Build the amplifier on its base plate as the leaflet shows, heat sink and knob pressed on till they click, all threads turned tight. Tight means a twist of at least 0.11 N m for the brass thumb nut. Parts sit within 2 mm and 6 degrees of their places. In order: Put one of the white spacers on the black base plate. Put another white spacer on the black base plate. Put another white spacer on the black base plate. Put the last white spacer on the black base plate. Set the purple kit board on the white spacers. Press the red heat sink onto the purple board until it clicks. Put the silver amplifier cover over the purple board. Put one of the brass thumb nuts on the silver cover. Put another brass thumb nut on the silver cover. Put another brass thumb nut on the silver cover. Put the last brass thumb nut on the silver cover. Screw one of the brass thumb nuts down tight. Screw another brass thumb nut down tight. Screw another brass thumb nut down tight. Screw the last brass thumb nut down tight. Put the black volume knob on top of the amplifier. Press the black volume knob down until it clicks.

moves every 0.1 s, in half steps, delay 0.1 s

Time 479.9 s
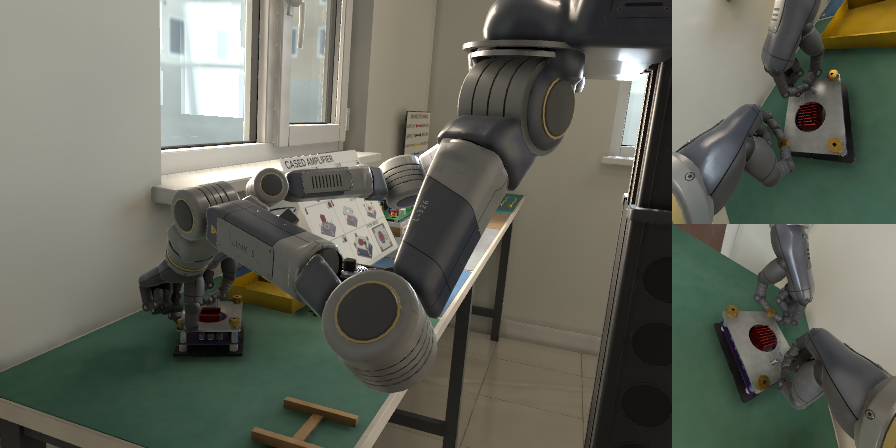C512 R449585480493599492431489429000t516542603i520551605m507545563r490543556l478542551e536535542 L445584452500600500559500419003t518466605i518440606m507455563r490457556l478458551e511548376

Lt500487493i503514492r500499499l500500499
Lt500485491i503516490
Lt501482490i504517489
Lt501481489i504518488
L502502502498502500500t500486493i502514492
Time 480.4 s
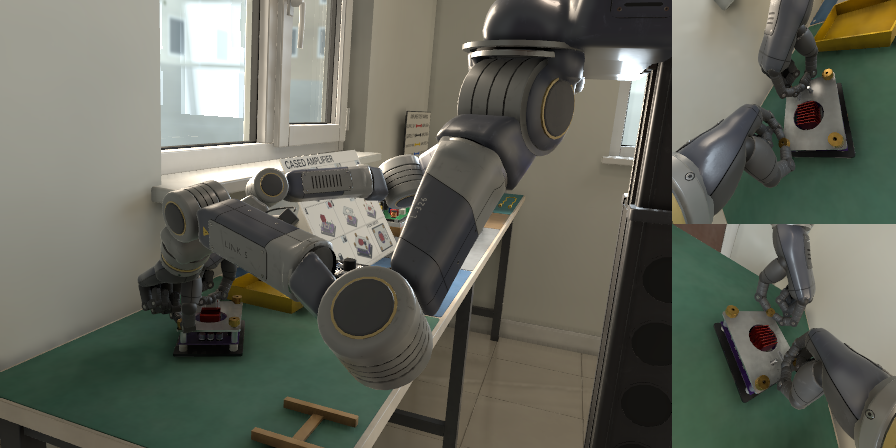C512 R449585480493599492431489429000t516542603i520551605m507545563r490543556l478542551e536535542 L444584452500600500555501417003t519466605i519440606m507455563r490457555l478458550e511548376

Lt500495498i501505498
L503502505t500501500i499500500
Lt500503500i497497500
L500500502t501504501i499496500
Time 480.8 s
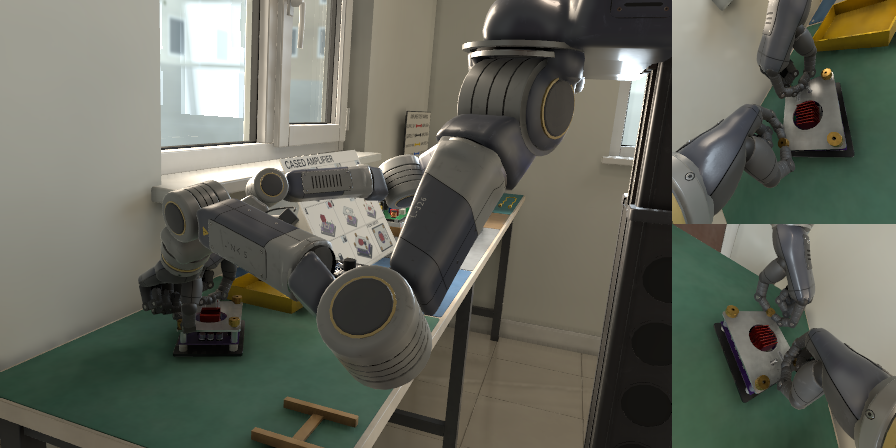C512 R449585480493599492431489429000t516542603i520551605m507545563r490543556l478542551e536535542 L445584452500600500555500416005t518467606i519440607m507455563r490457555l478458550e511548376

Lt500504500i499496500
Li500497500
Li500498501m500501504r500502504l501502502
Lt499501500i499499501m500501506r500501503l501502505
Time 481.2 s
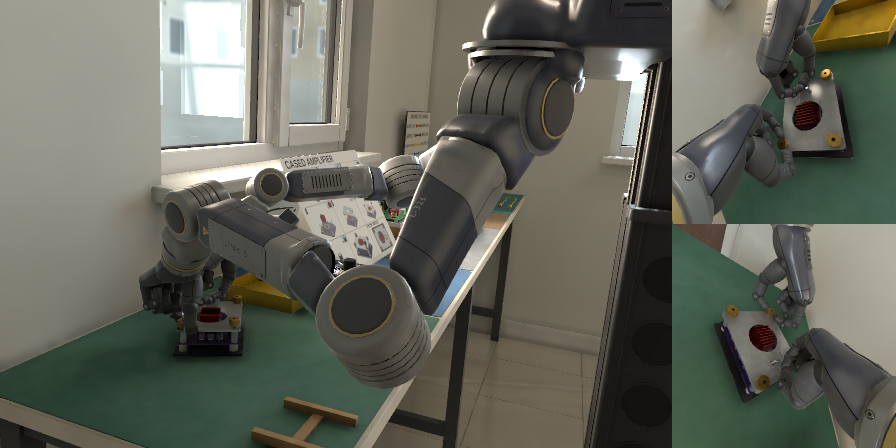C512 R449585480493599491431489429000t516542603i520551605m507545563r490543556l478542551e536535542 L445584452500600500555500416011t518471606i518436607m507455563r490457555l478458550e510548376

Li499499501m500500506r500502506l500501504
Lm500500506r500501503l500501506
Lm500501505
L500500500500496500500r500500502l501501503
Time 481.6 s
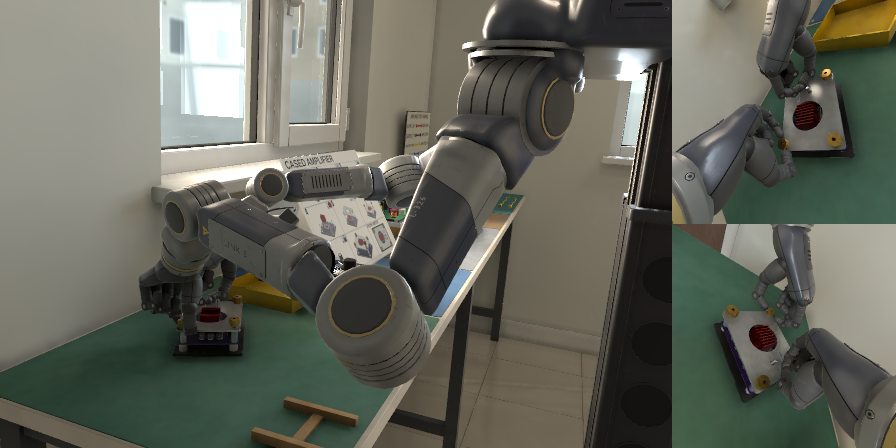C512 R449585480493599491431489429000t516542603i520551605m507545563r490543556l478542551e536535542 L445584452500600500555500416012t518472606i518435608m507456571r490459561l478461557e510548376

L500500500500484500500e502502498
L500498502498474500500r500500502l501500501
L500498502498468500500m500500501r500500502
L502500500500466500500r500500502
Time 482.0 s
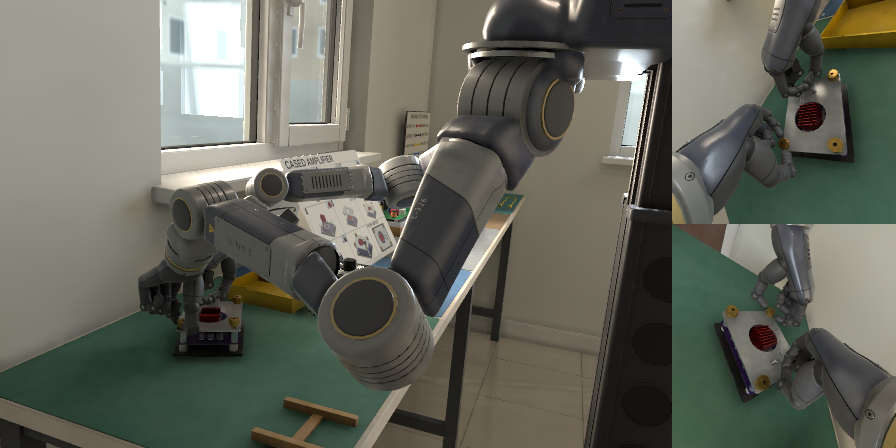C512 R449585480493599491431489429000t516542603i520551605m507545563r490543556l478542551e536535542 L445584452500600499566499425011t518472606i518434608m507457573r490459563l479461559e512549376

L502500500500466500500r500500502
L500500500500468500500
L500502500500468500500r500501501
L500500500500466500500
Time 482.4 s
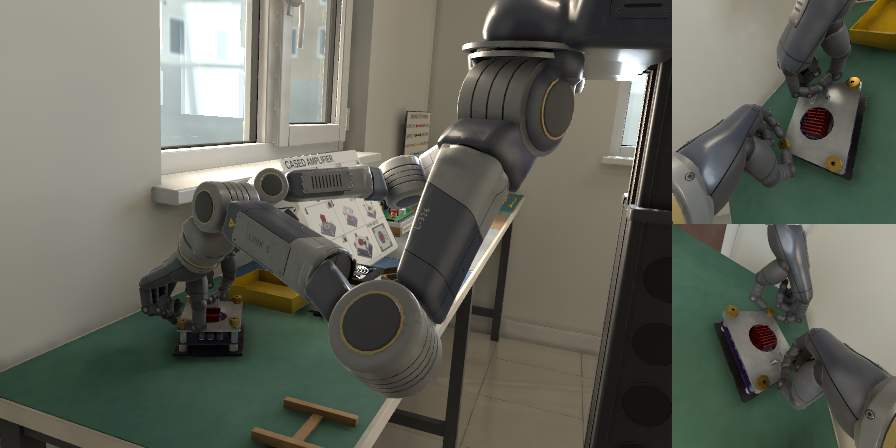C512 R449585480493599491431489429000t516542603i520551605m507545563r490543556l478542551e536535542 L445584452500600500583499445011t518472606i518434608m507457574r490459565l479461559e515553380

L502500500498466500500
L502500502498468502500
L500500502500468502500e499506516
L502502500500468500500
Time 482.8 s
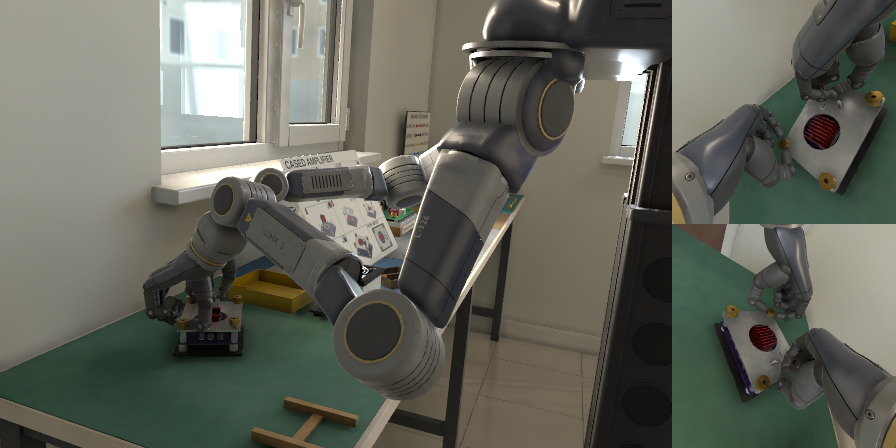C512 R449585480493599491431489429000t516542603i520551605m507545563r490543556l478542551e536535542 L445584451500600499594500465011t518472606i518434608m507457574r490460566l479461559e515556384

L502502500500468500500
L500500502500466500500
L500500502500466500500
L500502500498468500500
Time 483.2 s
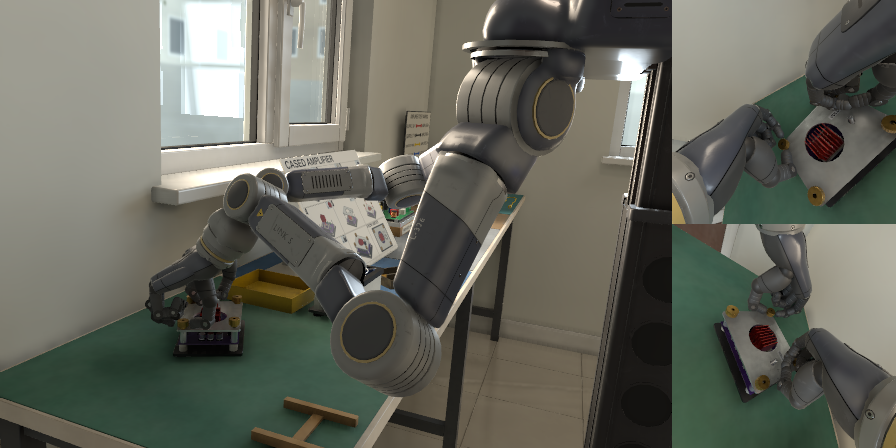C512 R449585480493599491431489429000t516542603i520551605m507545563r490543556l478542551e536535542 L445584452500600500600500493011t518472606i518434608m507457574r490460566l479461559e514557389

L502502500498468500500
L502500500500470500500
L500500500500482500500
L500500502
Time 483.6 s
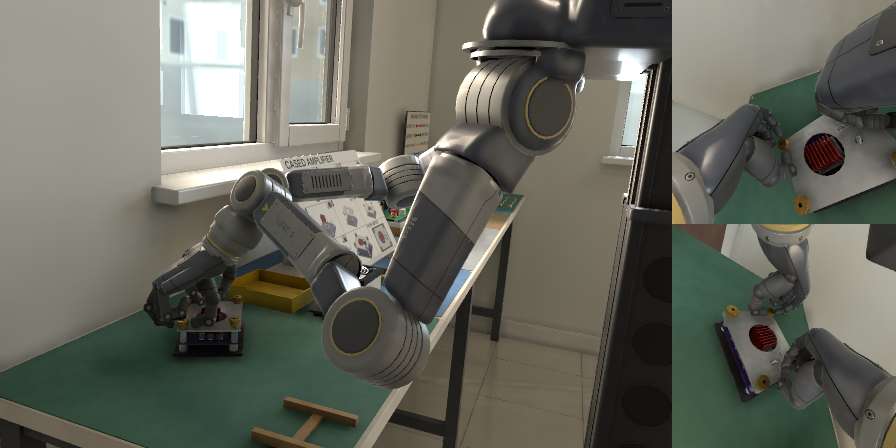C512 R449585480493599491431489429000t516542603i520551605m507545563r490543556l478542551e536535542 L445584451500600500599500515011t518472606i518434608m507457574r490460566l479461559e512558393

hold
L500500500500500500500
hold
hold
Lt500496501i500504500
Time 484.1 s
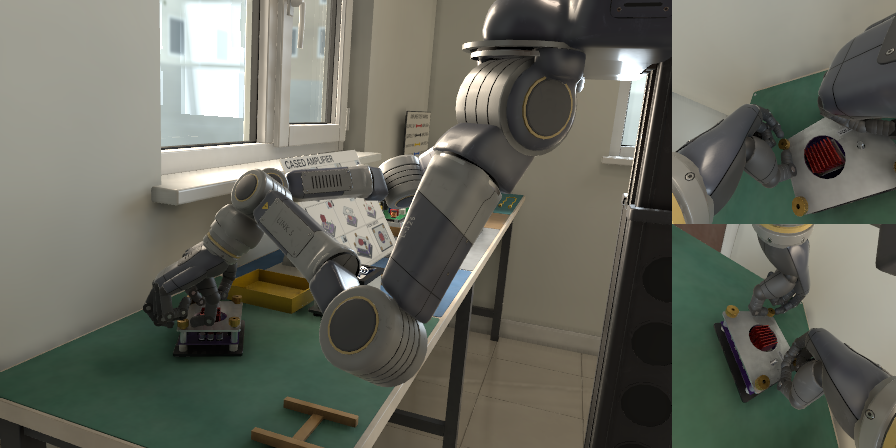C512 R449585480493599491431489429000t516542603i520551605m507545563r490543556l478542551e536535542 L445584451500600500598500518011t518472606i518434608m507457574r490460566l479461559e512558394

Li500505500
Lt500496500i501505500
Lt500499500i501505500
Lt500503500i501505500
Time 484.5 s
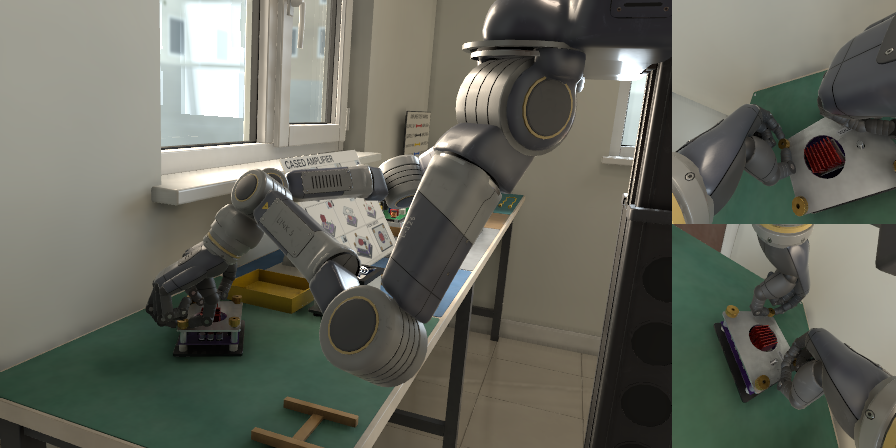C512 R449585480493599491431489429000t516542603i520551605m507545563r490543556l478542551e536535542 L445584451500600500598500518006t517469607i518441609m507457574r490460566l479461559e512558394

Lt500498498i500503498
Lt501489494i502510493m500500498r500499498l500499498
Lt502482491i503516489m500500497r500500497
Lt502482491i503517489m500500497r500500497l501500497
Lt502481490i503519488m500500497r500500497l501500498
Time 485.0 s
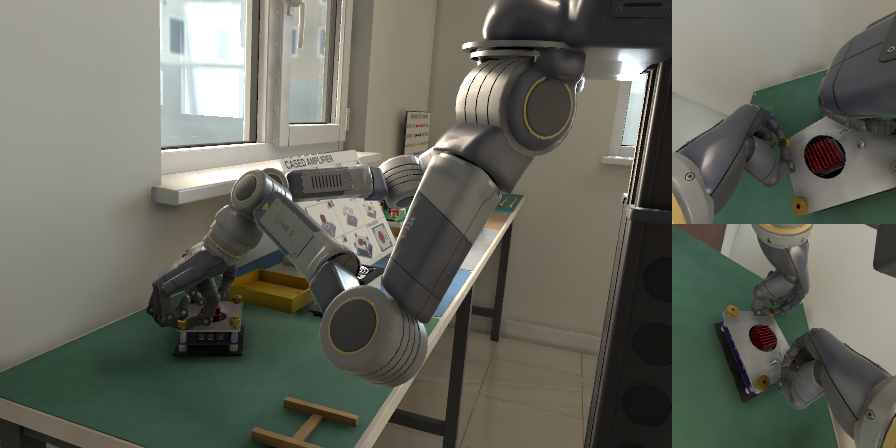C512 R449585480493599492431489429000t516542603i520551605m507545563r490543556l478542551e536535542 L445584451500600499598500518003t518467605i519442607m507457571r490460563l479460557e512558394

Lt502481490m500500497r500500497l501499498
Lm500500497r500500497l500500498
Lt504482490m500500497r500500497l500500498
L499498506500502500500
